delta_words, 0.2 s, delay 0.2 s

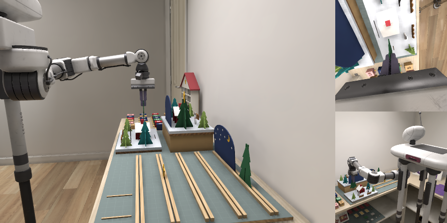R -120 157 1114, 0 100 -1, -99 0 -13, 3. Base. Camera 334, 0 17 98, 100 1 0

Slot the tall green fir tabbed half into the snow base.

R left 11 down 46 away 24 tipaway 0 close 3 B500500500
